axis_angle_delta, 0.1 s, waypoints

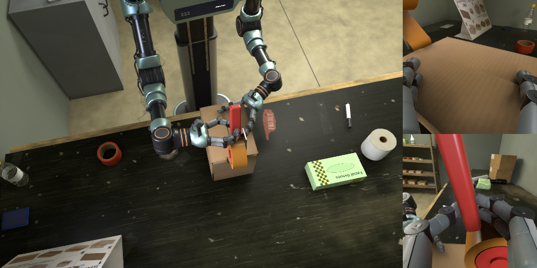R 606 -30 400, 7 100 -6, 99 -7 11, 16, tips 0 -17 146, 12 14 146, -12 18 146. L 469 19 208, 46 -86 -23, -89 -46 -7, 126, tips 0 74 146, 12 -74 147, -12 -74 146. Base. Camera 1082 -213 1318, -47 7 -88, 25 97 -5

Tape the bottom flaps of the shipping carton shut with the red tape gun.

right position: -2.6 0.2 -1.0; rotation: 0.05 -1.00 0.00 2.5; gripper: 0.2; thumb: 0.0 2.6 -1.3; index: 0.0 -1.8 -0.8; middle: 0.0 -2.8 -1.3
left position: 0.0 0.0 -0.5; rotation: 0.84 0.45 -0.31 0.6; thumb: 0.0 -0.3 0.1; index: 0.0 0.1 0.1; middle: 0.0 0.0 0.1
base: 0.0 0.0 -0.1
